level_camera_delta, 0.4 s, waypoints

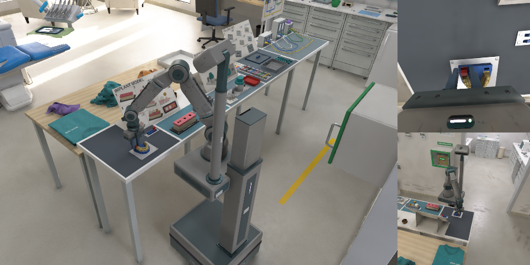R -333 1139 1383, 0 100 0, 65 0 76, 26. Base. Camera 1179, 2 60 80, 100 -3 0

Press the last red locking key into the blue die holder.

R500491501501498500502 B500500500
